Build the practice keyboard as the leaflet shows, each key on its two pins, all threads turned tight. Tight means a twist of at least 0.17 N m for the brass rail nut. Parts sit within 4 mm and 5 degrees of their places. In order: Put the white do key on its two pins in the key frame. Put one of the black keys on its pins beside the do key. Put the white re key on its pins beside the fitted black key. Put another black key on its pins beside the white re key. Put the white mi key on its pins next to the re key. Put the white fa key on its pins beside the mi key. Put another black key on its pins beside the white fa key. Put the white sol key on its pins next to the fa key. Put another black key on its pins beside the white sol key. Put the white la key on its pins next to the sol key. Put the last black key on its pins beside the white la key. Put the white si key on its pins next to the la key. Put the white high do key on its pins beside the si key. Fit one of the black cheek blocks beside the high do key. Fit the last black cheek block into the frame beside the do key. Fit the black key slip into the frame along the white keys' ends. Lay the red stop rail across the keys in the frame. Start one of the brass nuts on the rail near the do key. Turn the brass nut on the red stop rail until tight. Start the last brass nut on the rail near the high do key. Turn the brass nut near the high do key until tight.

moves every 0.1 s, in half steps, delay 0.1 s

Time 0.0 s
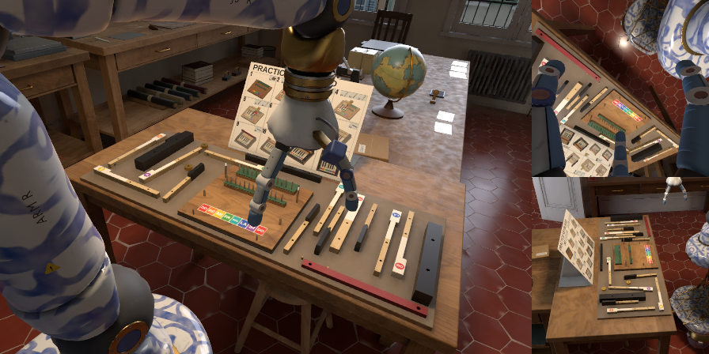C533 R512574357500600500403500524142t500418647i571541647m429541647e447510307

hold
R504504507t500506500i495497500m505497500
R511514519t500512500i490494500m510494500
R527528542t500511500i490494500m510494500
R543544565t500509499i491495499m509495499
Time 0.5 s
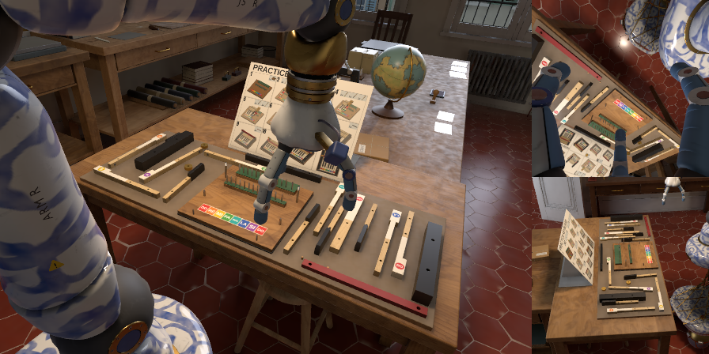C533 R513576360500600500403500524130t500427647i563537647m437536647e448510309

R554556584t500506500i491495500m509495500
R559564593t500505500i490495500m510495500
R561566594t500506500i490494500m510494500
R561566597t500507500i490494500m510494500
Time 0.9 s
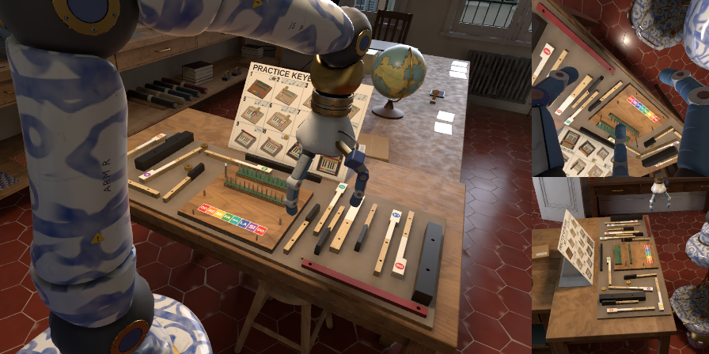C533 R525589378499600499403499524108t500435647i552530647m448530647e462510325

R561566597t500508500i490494500m510494500
R562568598t500508500i490494500m510494500
R562566596t500508500i490494500m510494500
R562566596t500508500i490494500m510494500
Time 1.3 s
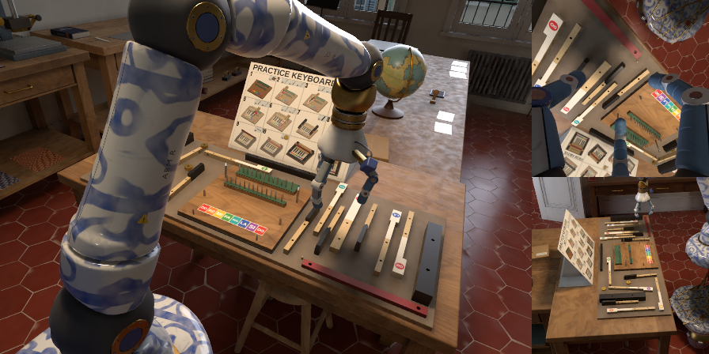C533 R538603398499600499403500524083t500445647i541523647m459523647e477517345

R562566596t500509500i489494500m511494500
R562566596503500498500t500510500i489494500m511494500
R560566592t500512500i489494500m511494500
R556562585t500512500i489494500m511494500
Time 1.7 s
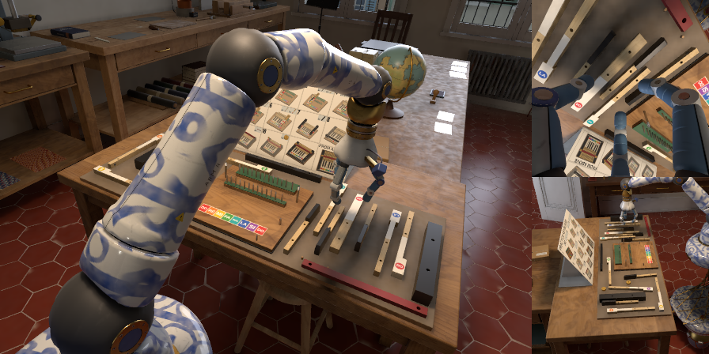C533 R551617418499600499403500524057t500456647i528516647m472516647e492533363

R542552564t500512500i495497500m505497500
R523542535t500513500i495497500m505497500
R509524511t500513500i497498500m503498500
R504508502t500504498i493496497m507496497
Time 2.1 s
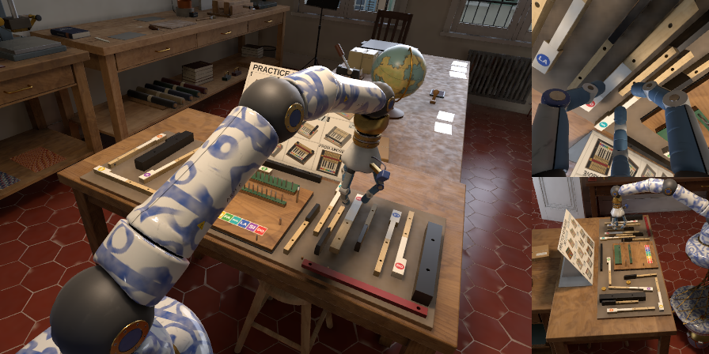C533 R558627430500600499403500524035t500472647i520512647m479512647e501550374

Rt500514494i479488489m521488489
Rt500502500i499499500m501499500
Rt500511497i490494495m510494495
Rt500495503i511506505m490506505 B503500495
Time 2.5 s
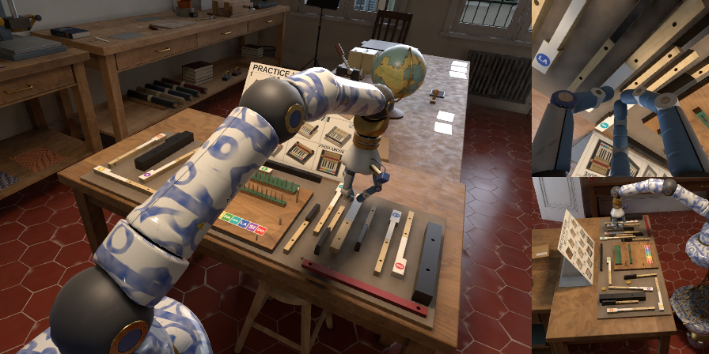C533 R558628430500600500403500524011t500481644i510506643m490506643e501550374

Rt500497502 B511500483
B520499469
Rt500499501 B528499456
Ri501501501 B533498449
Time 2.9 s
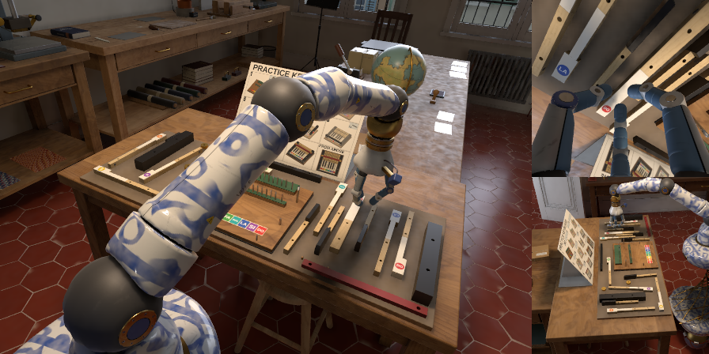C533 R568628428500600500405500530024t500479646i517510646m483510646e506550375

B534498448
B531499452
Rm499500500 B524499462
B515499476
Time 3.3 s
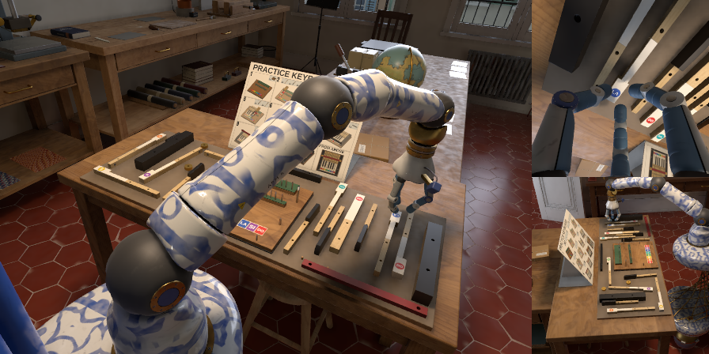C533 R589628423500600500410500544025t500479647i518511647m483510646e520550380

hold
hold
hold
hold
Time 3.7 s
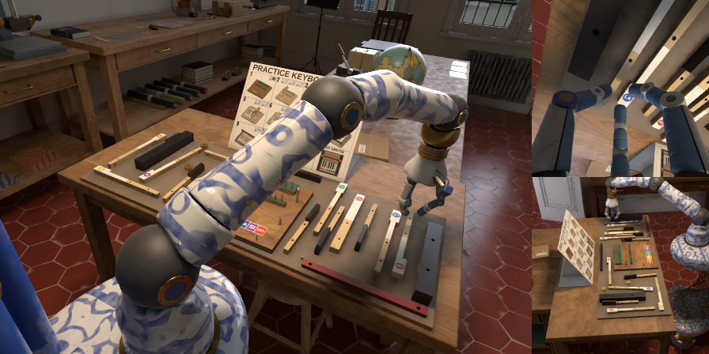C533 R593628421500600500411500546026t500479647i518511647m482510646e524550380

hold
hold
R486500491
R471500481
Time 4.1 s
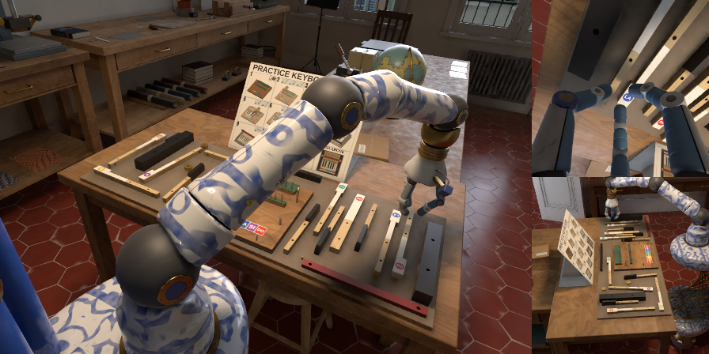C533 R593628421500600500411500546026t500479647i518511647m482510646e524550380

R451498469
R438502462
R443518466
R459534475
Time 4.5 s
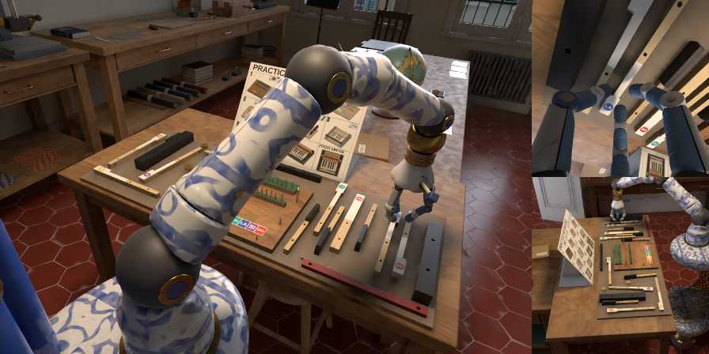C533 R582629414501600500411501546026t500479647i518511647m482510646e517539376

R480540488
R493536496
R500532500
R501528501500502500500
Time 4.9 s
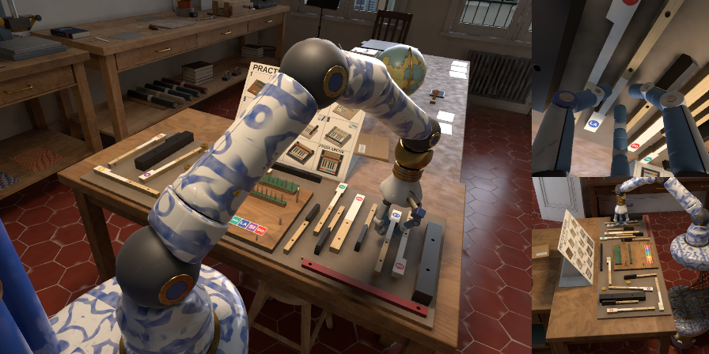C533 R578637412500600500411500546026t500479647i518511647m482510646e515537375

R499516501
R496506501
R494500503
R493500504
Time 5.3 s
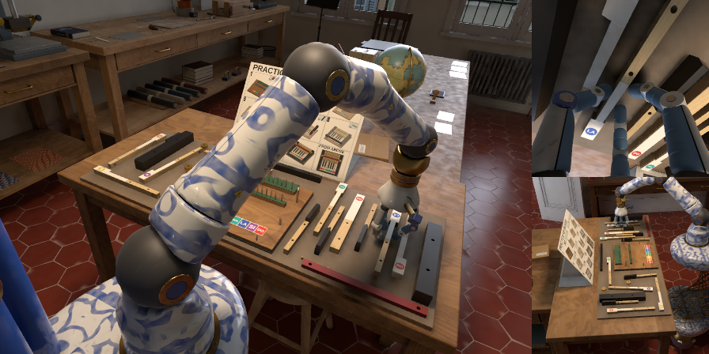C533 R578640412500600500412500547026t500479647i518511647m482510646e516538376

R491500505
R493500504
R496498501
R497498500
